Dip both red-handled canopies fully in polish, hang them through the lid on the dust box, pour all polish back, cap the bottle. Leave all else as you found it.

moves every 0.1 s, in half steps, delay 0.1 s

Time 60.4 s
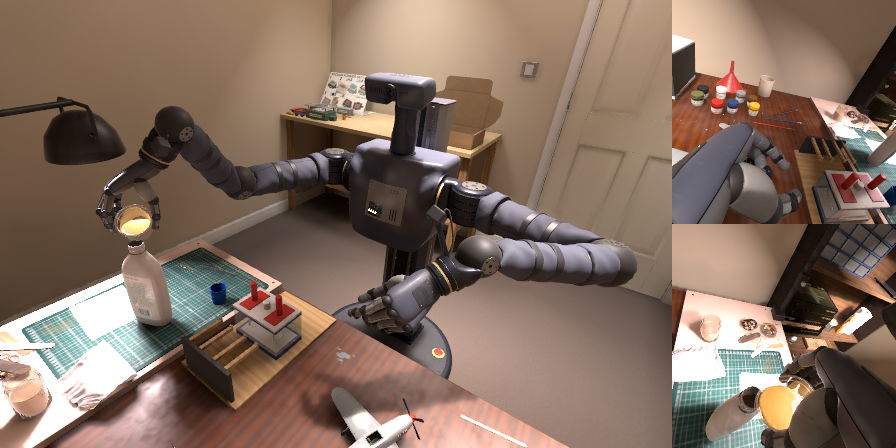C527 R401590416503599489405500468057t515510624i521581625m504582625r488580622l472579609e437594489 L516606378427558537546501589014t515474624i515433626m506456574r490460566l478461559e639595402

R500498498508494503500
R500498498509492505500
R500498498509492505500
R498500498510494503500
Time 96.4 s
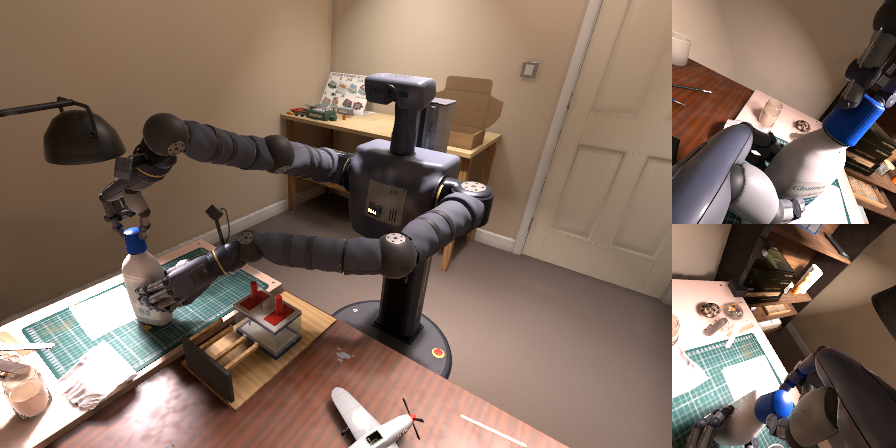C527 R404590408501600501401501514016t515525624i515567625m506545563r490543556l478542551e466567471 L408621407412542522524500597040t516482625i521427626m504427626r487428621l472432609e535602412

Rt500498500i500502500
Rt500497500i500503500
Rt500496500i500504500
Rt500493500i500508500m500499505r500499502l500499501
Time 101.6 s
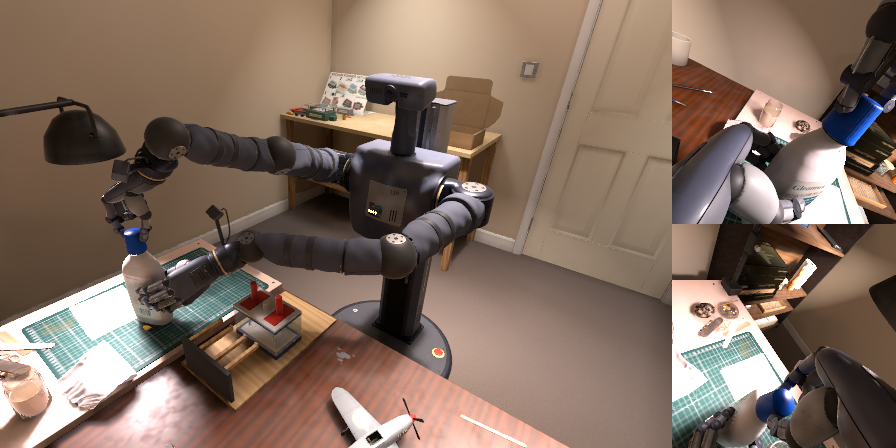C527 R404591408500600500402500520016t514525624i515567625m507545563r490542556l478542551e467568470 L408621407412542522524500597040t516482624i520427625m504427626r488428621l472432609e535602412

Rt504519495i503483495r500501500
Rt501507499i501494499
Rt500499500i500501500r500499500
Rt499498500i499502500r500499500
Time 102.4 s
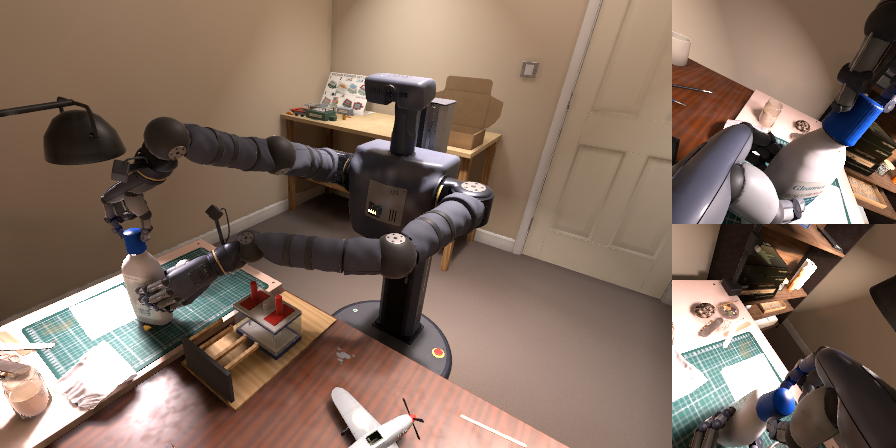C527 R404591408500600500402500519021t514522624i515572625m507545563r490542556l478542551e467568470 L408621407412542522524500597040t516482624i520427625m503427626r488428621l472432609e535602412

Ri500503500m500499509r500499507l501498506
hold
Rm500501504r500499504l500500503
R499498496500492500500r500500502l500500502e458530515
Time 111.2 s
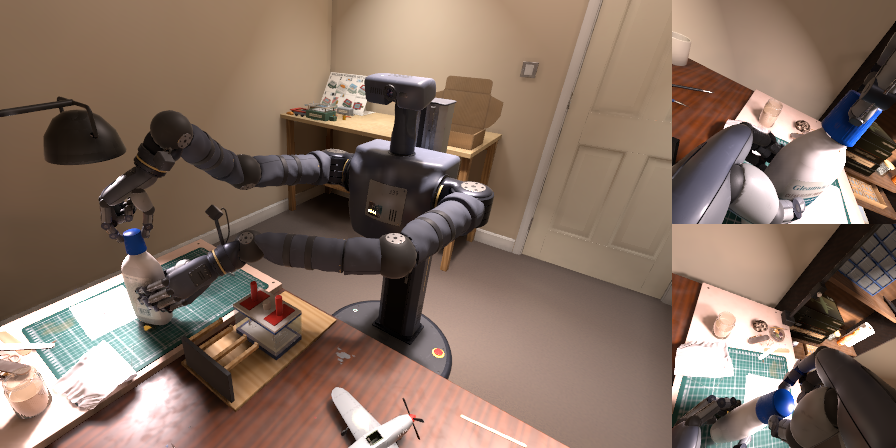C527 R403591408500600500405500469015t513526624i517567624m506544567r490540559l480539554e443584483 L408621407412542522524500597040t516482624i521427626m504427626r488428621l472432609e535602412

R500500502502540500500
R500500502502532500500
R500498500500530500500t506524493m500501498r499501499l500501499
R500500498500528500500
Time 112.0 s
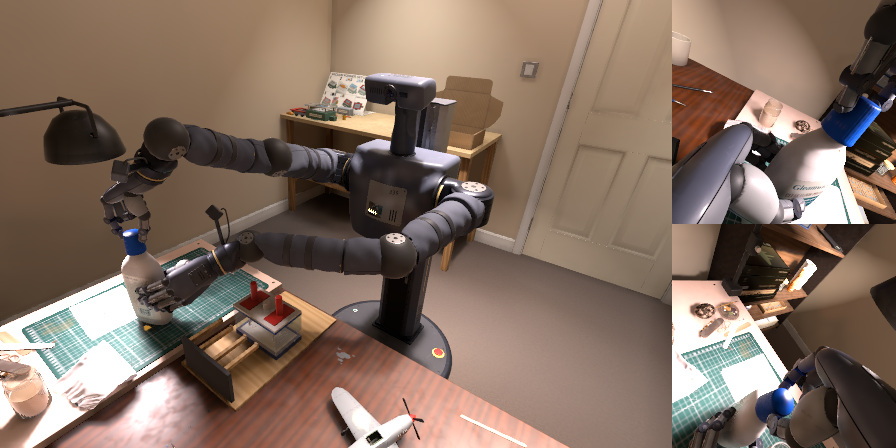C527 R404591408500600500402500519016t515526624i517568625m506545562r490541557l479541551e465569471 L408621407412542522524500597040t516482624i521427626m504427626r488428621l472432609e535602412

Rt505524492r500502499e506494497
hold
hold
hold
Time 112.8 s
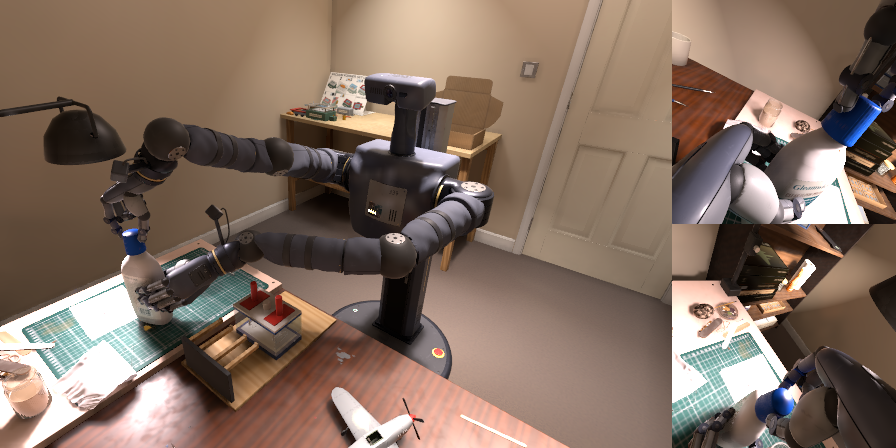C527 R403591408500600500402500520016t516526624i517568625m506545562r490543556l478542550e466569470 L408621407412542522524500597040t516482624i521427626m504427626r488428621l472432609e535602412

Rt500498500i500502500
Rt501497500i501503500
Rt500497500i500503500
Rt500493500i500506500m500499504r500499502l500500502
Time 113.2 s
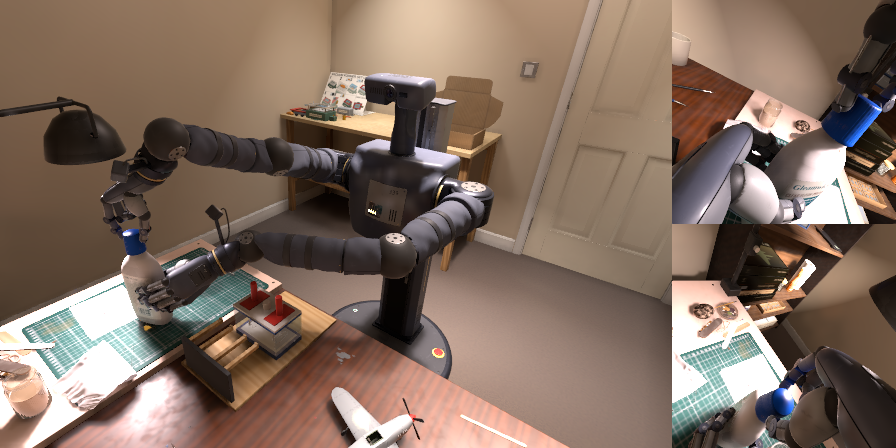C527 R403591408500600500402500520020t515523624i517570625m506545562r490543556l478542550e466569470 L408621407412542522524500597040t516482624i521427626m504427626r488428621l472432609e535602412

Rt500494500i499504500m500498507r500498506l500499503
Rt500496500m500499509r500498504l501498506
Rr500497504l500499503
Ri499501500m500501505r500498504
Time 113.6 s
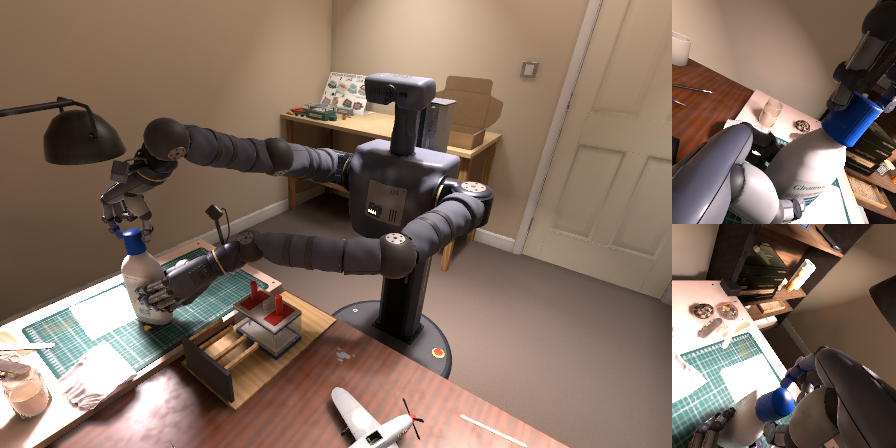C527 R403591408500600500402500520027t516517624i516575625m506543569r490541560l478540554e466569470 L408621407412542522524500597040t516482624i521427626m504427626r488428621l472432609e535602412

R500498496500492500500m500500503l500499503e466520512
R500500498500484500500
R500502504500478500500m500500501r500500502
R500500504500476500500l500500502
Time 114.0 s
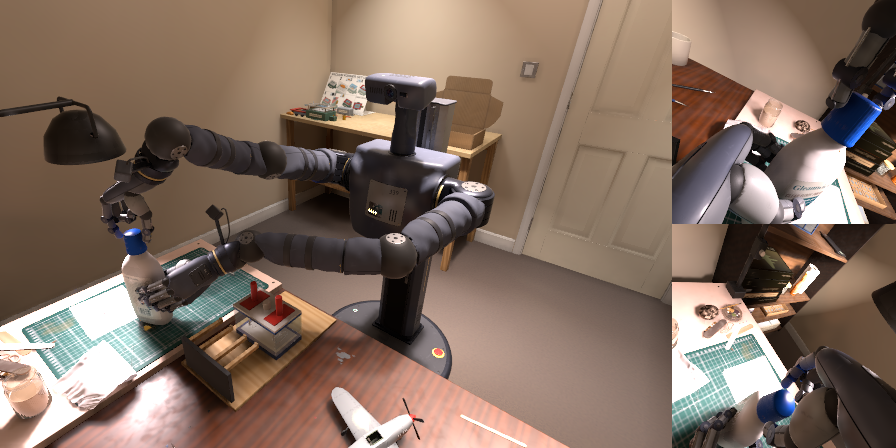C527 R404591408500600500401500514028t515517624i515576625m506543574r490539564l478539557e459573473 L408621407412542522524500597040t516482624i521427626m504427626r488428621l472432609e535602412

R502498500500476500500
R502500498500478500500r500501501
R500500500500478500500
R500498502500476500500l501500500
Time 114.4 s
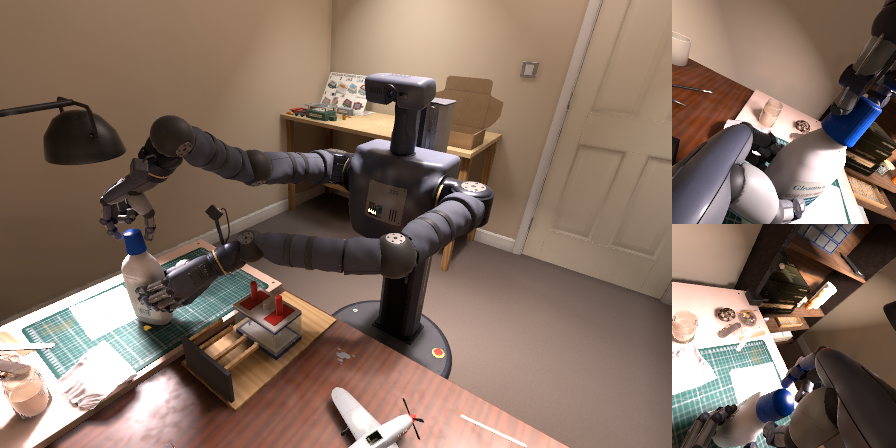C527 R404591408499600500400499497028t515517624i515576625m506544574r490539565l478539559e450580478 L408621407412542522524500597040t516482624i521427626m504427626r488428621l472432609e535602412

R500500502500456498500
R500502500500428498500
R500500502500414500500
R500498502500410500500
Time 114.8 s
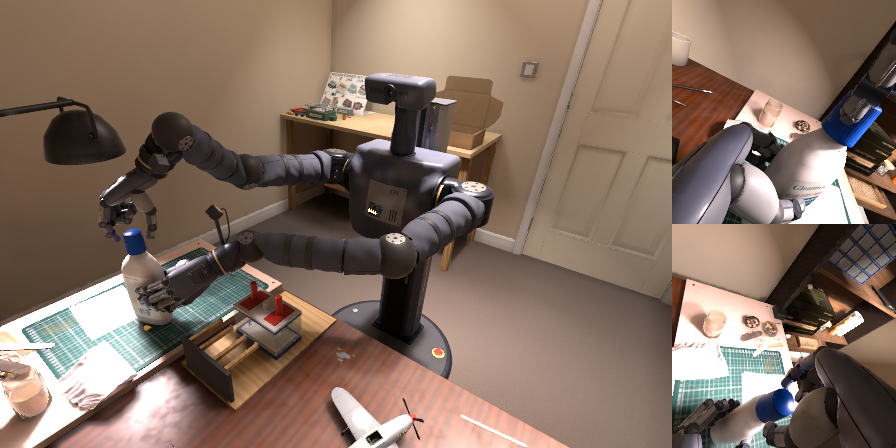C527 R404591408500600500407500463028t515517624i515576625m506544574r490540566l479539559e442585484 L408621407412542522524500597040t516482624i521427626m504427626r488428621l472432609e535602412

R500498500500408500500
R500500500498408498500
R500500500498434498500
R500498498498472500500
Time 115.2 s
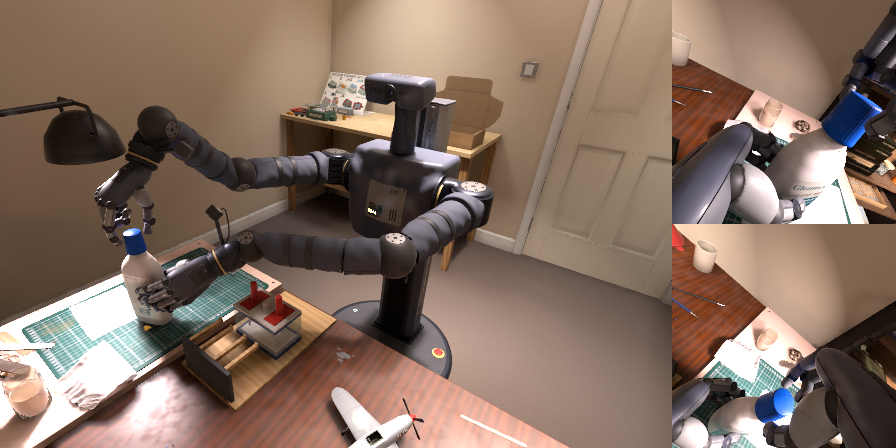C527 R404591408500600500452500413028t515517624i515576625m506544574r490540566l479539559e437589491 L408621407412542522524500597040t516482624i521427626m504427626r488428621l472432609e535602412

R502498498
hold
hold
hold
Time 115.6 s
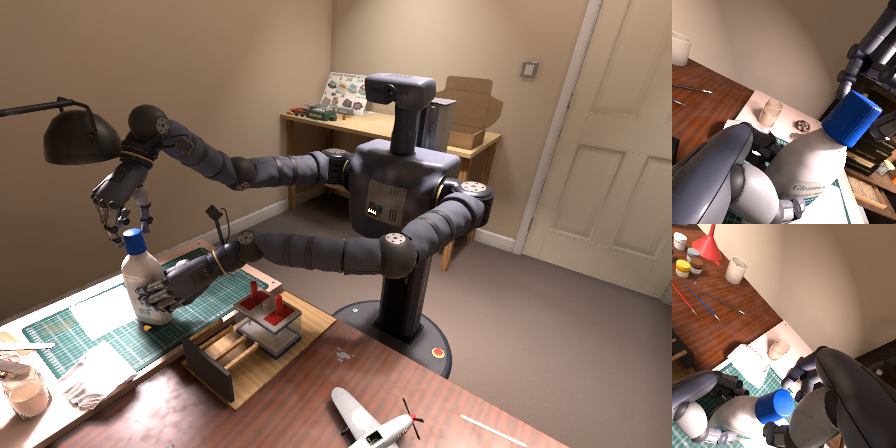C527 R404591408500600500463499407028t515517624i515576625m506544574r490540566l479539559e437588491 L407621407412542522524500597040t516482624i521427626m504427626r488428621l472432609e535602412

Rt500506500i500495500
Rt500512500i500489500
hold
Rt500503500i501497500
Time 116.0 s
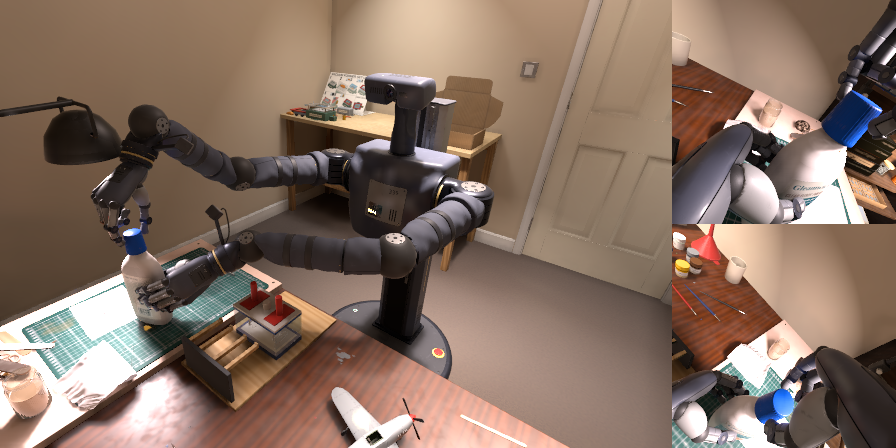C527 R404591408500600500463499407021t515522624i515572625m506544574r490540566l479539559e437588491 L408621407412542522524500597040t516482624i521427626m504427626r488428621l472432609e535602412

Rt501511497i502490497m500500498r500500498l500500498
Rt502520494i503481494m500500497r500500497
R500500500500512500500t502524492i503478492m500500497l501500497 Lt499479496i500512497m500508497r500501500
R502500500500546500500t502524492i503477492m500500497r500500497e498500502
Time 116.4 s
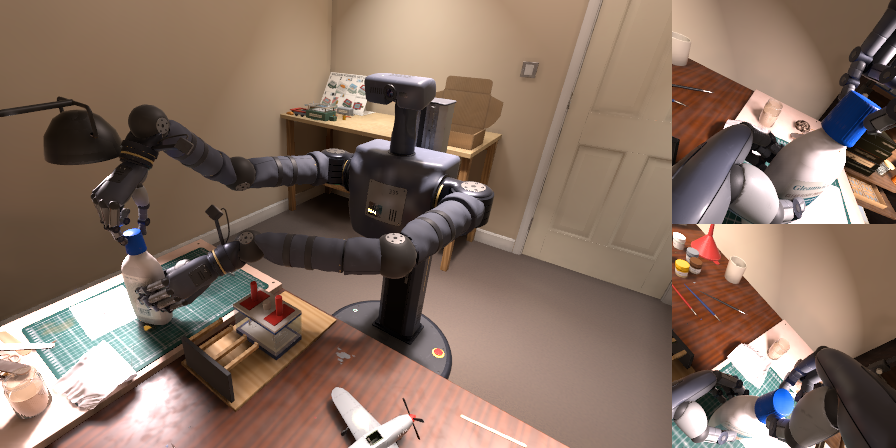C527 R403591408500600500463500407016t516525624i516568625m506544572r490540564l479539558e437588491 L408621407412542522524500597040t516482624i521427626m504427626r488428621l472432609e535602412

R502500500500578500500m500500497r500500497l501501497
R500500498500592500500m500500497
R500500498500594500500m500500497r500500497l500500498
R500500498502594500500m500500497r500500497l500500498
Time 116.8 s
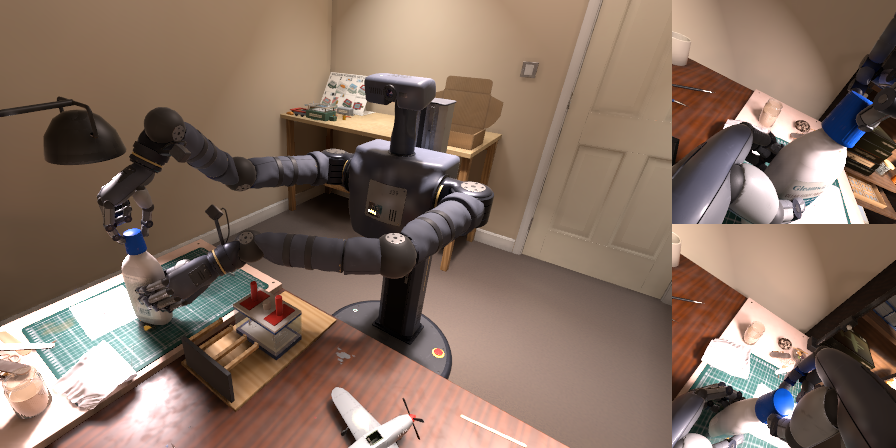C527 R404591408500600500423500436015t514526624i516568624m506544569r491540561l479540555e438588489 L407621407412542522524500597040t516482625i521428626m504428626r488428621l472432609e535602412

R500500500502586500500
R502500500500562502500t508524492i502478493m500500497r499501498l500501498
R502500502500538502500
R500500502502528500500t512525492m500501498
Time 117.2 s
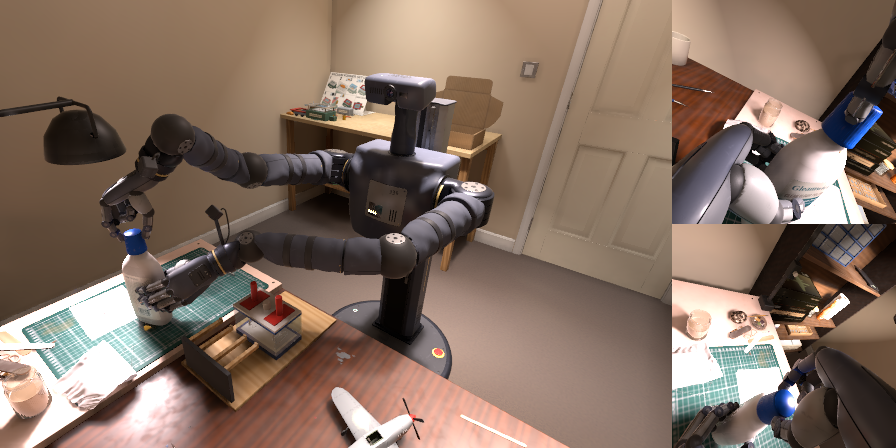C527 R404591408500600500400500490014t509526623i517567624m506544566r491540558l479540553e448581479 L408621407412542522524500597040t515482624i521428626m504427626r488428621l472432609e535602412

R500500500502528498500t513525492m500501498r500501499l500501499 Lt501479496r500503500
R500500498500528500500
R500500498500526500500t514526492r500501499
R500500502500498500500 L500500500500500500500
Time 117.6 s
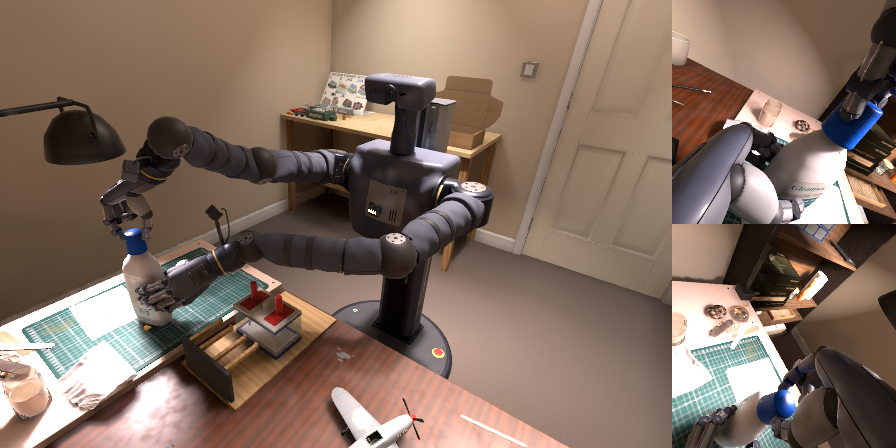C527 R404591408500600500401500511015t509526624i517566624m506545563r490541557l478541551e456576474 L408621407412542522525500597040t515482624i521427626m504427626r488427622l472432609e535602412

Rt516526491r500501499
Lt502480496r500504499
hold
hold
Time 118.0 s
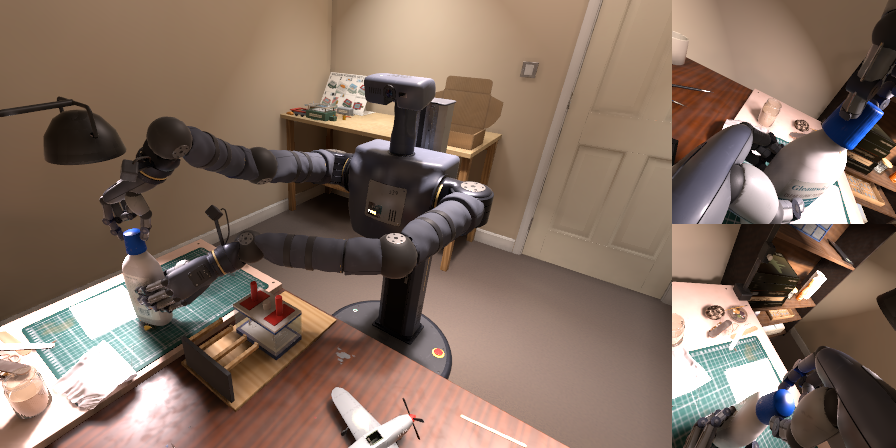C527 R403591408500600500400500509015t511526624i517567625m506545563r490542556l478542551e455576475 L407621407412542523525500597040t515482624i521427626m504427626r488428622l472432609e536602412

Rt512522493i501482494r500501500 L500498502t502482497i499510498m500507498r500503499
R500498502t505509498i500492498 Lt501493499i500504499m500503499r500501500
R500496500t500499500i500501500r500499500 L500496502t500501500i500499500m500499500r500499500l500499500
R502494498t500498500i500502500r500499500 Lt500502500i500498500m500498500r500498500l500498500
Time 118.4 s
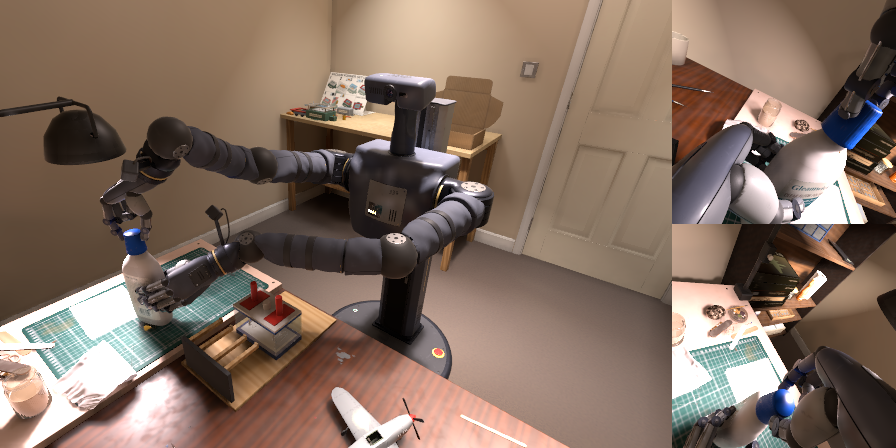C527 R403591408500600500400500509016t512525624i517567625m506545563r490543556l478542551e455576475 L408621407412542523525500597041t515482624i521427626m504427626r488428622l472432609e536602412

R502480500t501497500i500503500 L500494500t500503500i500497500m500497500r500497500l500496500
R502468502498500500500t501497500i500503500 L502494500t500504500i500496500m500496500r500496500l500495500
R507462507490500501500t502489500i500511500m500499504r500500503l500500502 L510494497t500509500i500490500m500490500r500489500l500483500
R511466511484500502500t502489500i499511500m500499506r500499504l500499503 L519496494t501512500i500488500m500488500r500487500l500482500
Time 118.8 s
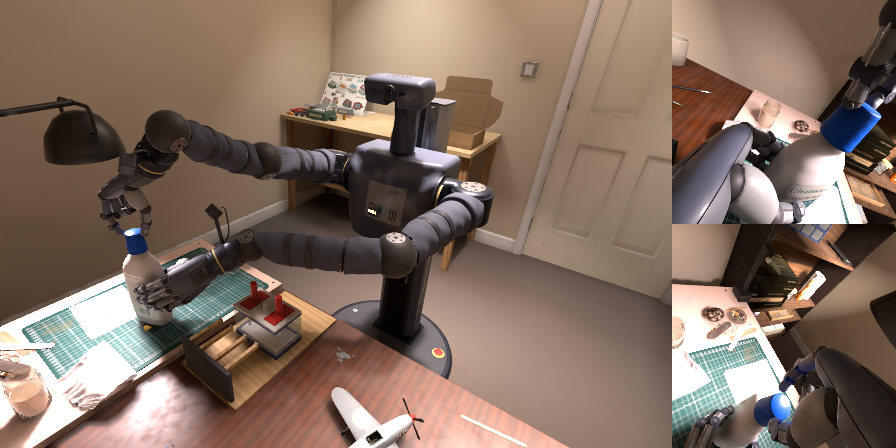C527 R404587408500600499400500509021t512522624i517570625m506545563r490542556l478542551e458572474 L408620407412542523525500597048t515486624i521424626m504424626r487424622l472428609e535601412

R511474522478500501500t502491500r500499507 L525496493t500508500r500489500
R519482528474500501500t502496500i499504500m500500506l501498505 L533494492t500503500l501496500
R526488533471500503500i499502501m500500506r500499504l500499503 L540490489l501500500
R535494541468500502500l500500503e433548568 L546482487t500499500l500499500e540486467
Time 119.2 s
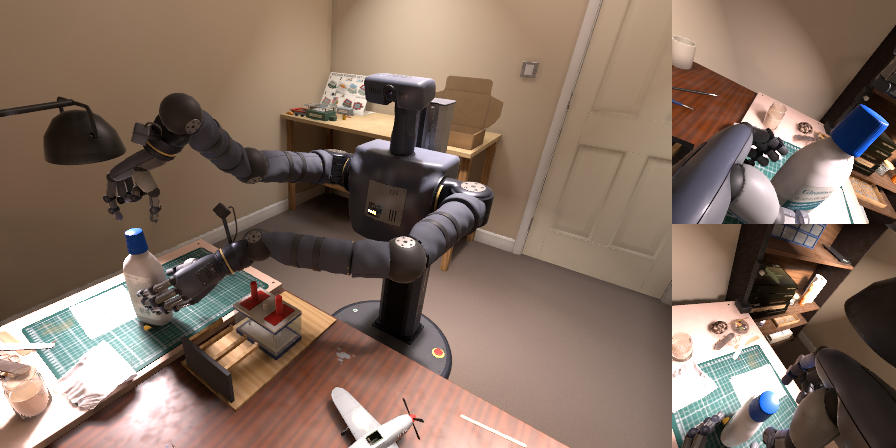C527 R406581411498599483400500509036t514511624i516581625m506544569r490541563l478540555e446580482 L413619406412542522524500597069t515496624i521412626m504412626r487412622l472410609e541601407

R541502547466500502500m500500503r500500502l500500502e431538586 L550472486e543478463
R546510552466500502500l501499502e441538585 L548450488e544470467
R550512550464498502500l500500501e454542577 L542428489e541456475
R548514548466498500500l500500501e462536576 L535420490e534450482
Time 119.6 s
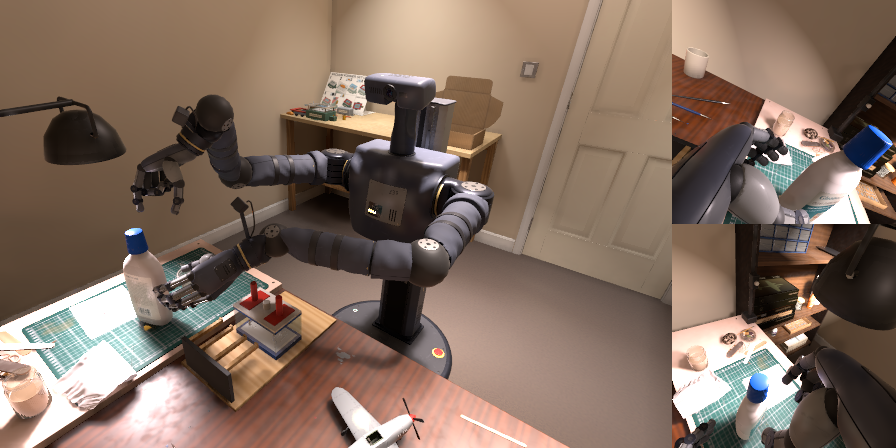C527 R415581420495591459400499510037t515511624i515582626m506543574r490540565l479539558e432590498 L423613403412542522524500597068t515495624i521412626m504412626r487411622l472410609e550597400

R545514546468498500500l500500501e469522575 L531428494e530454488
R534512534476500501500e479510560 L523444495
R523510523484500500500e487504541 L515462496
R513504512e493502521 L506482497
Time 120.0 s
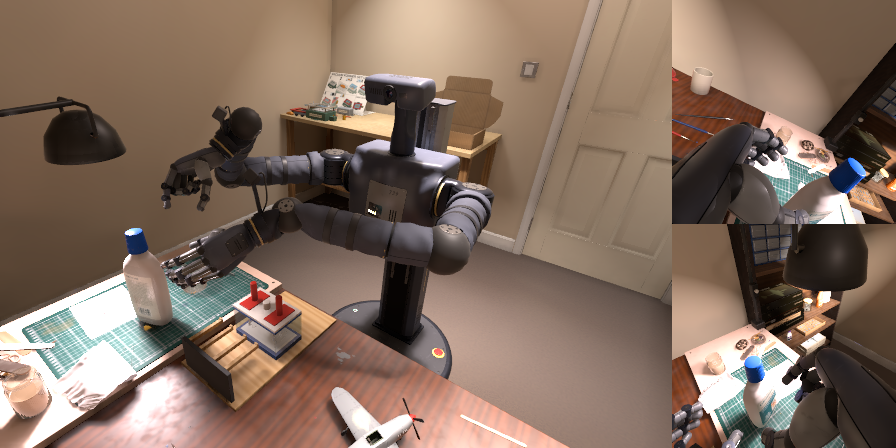C527 R424583429494579439400500509037t515511624i515582626m506543574r490540566l479539560e425595513 L430597402412542522524500597068t515495624i521412626m504412626r487411622l472410609e556588398

L502494498
hold
hold
hold
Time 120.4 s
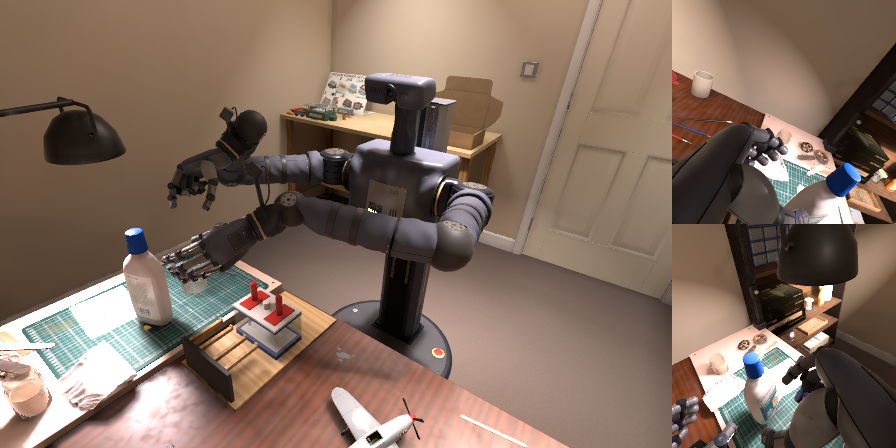C527 R425584430494577436400500509037t515511624i515582626m506543574r490540566l479539560e424596515 L431595401412542522525500597068t515495624i521412626m504412626r487411622l472410609e557586397

hold
hold
hold
hold
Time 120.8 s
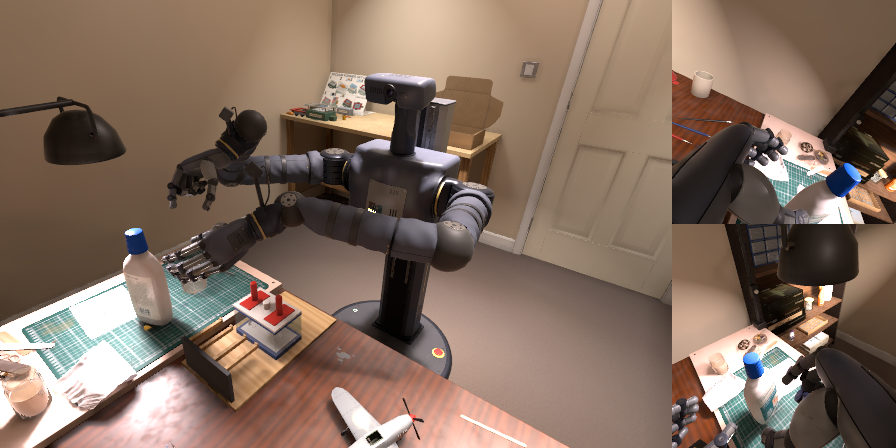C527 R425584430495577436400500509037t515511624i515582626m506543574r490540566l479539560e424596515 L431595401412542522525500597068t515495624i521412626m504412626r487411622l472410609e557586397

hold
hold
hold
hold
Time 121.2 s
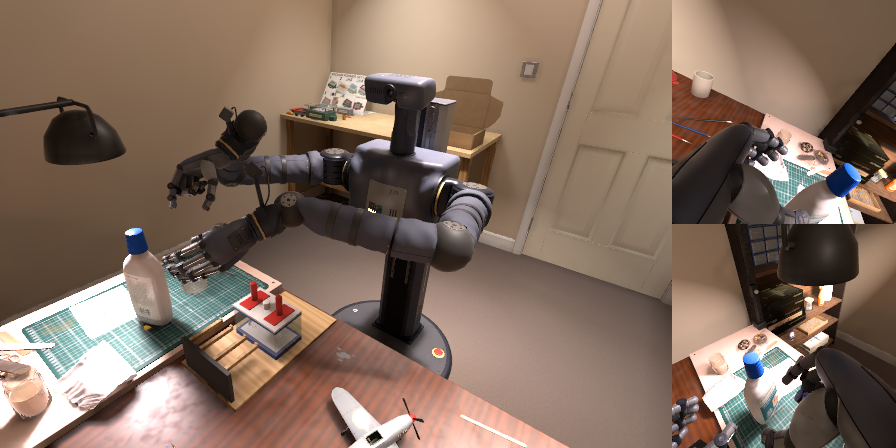C527 R425584430495577436400500509037t515511624i515582626m506543574r490540566l479539560e424596515 L431595401412542522525500597068t515495624i521412626m504412626r487411622l472410609e557586397

hold
hold
hold
hold
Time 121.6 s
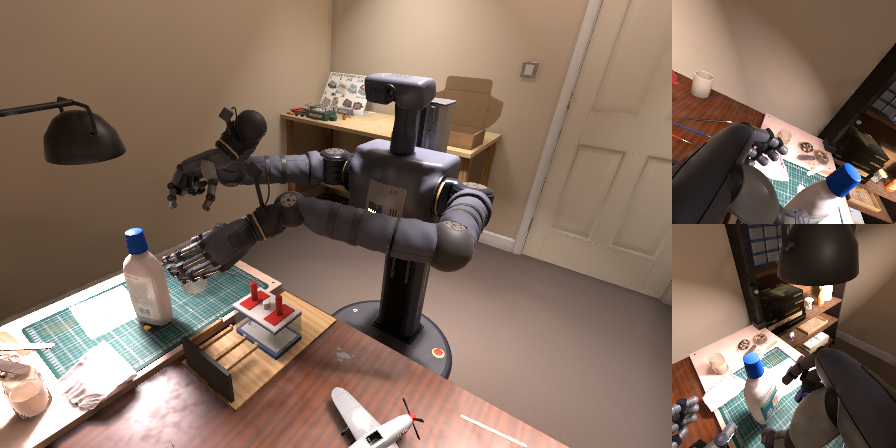C527 R425584430495577436400500509037t515511624i515582626m506543574r490540566l479539560e424596515 L431595401412542522525500597068t515495624i521412626m504412626r487411622l472410609e557586397

done
